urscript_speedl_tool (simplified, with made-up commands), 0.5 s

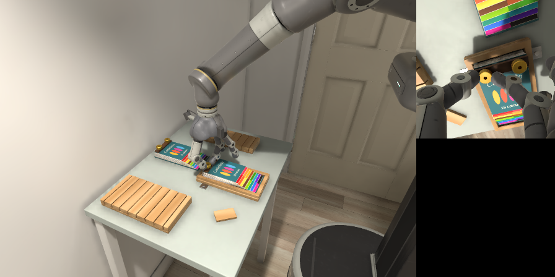R -5 530 707, 0 100 0, 74 0 67, 15, tips 0 -21 175, 30 95 176, 0 18 178, -30 99 175. Base. Camera 599, 0 53 85, 100 1 0

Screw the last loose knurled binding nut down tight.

speedl(in_tool([0.000, -0.002, 0.000, 0.00, 0.01, 2.07]), a=5)
rq_move(254)
set_thumb([0.000, 0.000, 0.000])
set_index([0.000, 0.000, 0.000])
set_middle([0.000, 0.000, 0.000])
set_ring([0.000, 0.000, 0.000])
set_base([0.000, 0.000, 0.000])
